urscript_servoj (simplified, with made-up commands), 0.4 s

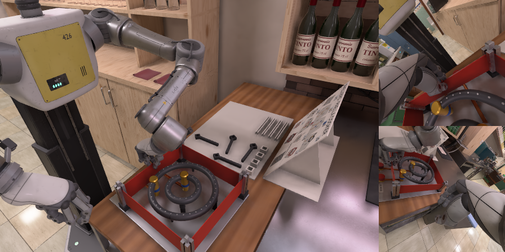R joints 41 97 -63 141 51 -37 43, 487 -323 220, 0 0 -100, 85 53 0, 32, tips 15 27 134, 26 76 135, 7 75 135, -11 43 71. L joints 75 23 -81 92 116 -92 -107, 461 -11 99, -7 0 -100, 99 -15 -7, 0, tips 17 -42 134, 25 -57 136, 7 -58 135, -11 -47 60. Torso joints 865. Base. Camera 895 -445 676, -43 69 -58, 86 50 -5
right: servoj([0.7169, 1.6974, -1.0978, 2.4637, 0.8823, -0.6437, 0.7561])
right: rq_move(175)
right: set_thumb([0.015, 0.027, 0.134])
right: set_index([0.026, 0.076, 0.135])
right: set_middle([0.007, 0.075, 0.135])
right: set_ring([-0.011, 0.043, 0.071])
left: servoj([1.3062, 0.3942, -1.4109, 1.6042, 2.0282, -1.5995, -1.8756])
left: rq_move(255)
left: set_thumb([0.017, -0.042, 0.134])
left: set_index([0.025, -0.057, 0.136])
left: set_middle([0.007, -0.058, 0.135])
left: set_ring([-0.011, -0.047, 0.060])
set_torso([0.865])
set_base([0.000, 0.000, 0.0000])

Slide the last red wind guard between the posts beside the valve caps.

right: rq_move(174)
right: set_thumb([0.014, 0.026, 0.134])
right: set_index([0.026, 0.076, 0.136])
right: set_middle([0.007, 0.076, 0.136])
right: set_ring([-0.011, 0.044, 0.071])
left: servoj([1.3061, 0.3938, -1.4108, 1.6030, 2.0278, -1.6001, -1.8764])
left: rq_move(245)
left: set_thumb([0.017, -0.039, 0.134])
left: set_index([0.026, -0.060, 0.136])
left: set_middle([0.007, -0.061, 0.135])
left: set_ring([-0.011, -0.046, 0.060])
set_base([0.000, 0.000, 0.0002])
